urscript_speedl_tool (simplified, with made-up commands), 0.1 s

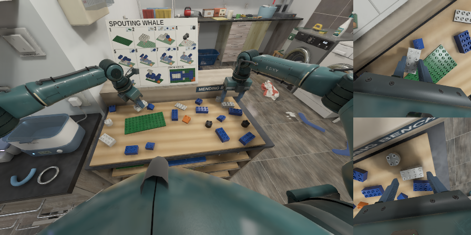R 283 401 487, 0 100 0, 100 0 1, 74. L -186 393 445, 20 95 24, 76 1 -65, 30. Base. Head -7 48. Camera 463, 0 74 67, 100 0 0

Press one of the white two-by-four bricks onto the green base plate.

right: speedl(in_tool([0.000, 0.000, 0.000, 0.00, 0.00, 0.00]), a=5)
right: rq_move(83)
left: speedl(in_tool([0.028, 0.115, -0.008, -0.25, 0.05, 0.60]), a=5)
left: rq_move(255)
set_base([0.000, 0.000, 0.00])
set_head([0.00, 0.00])
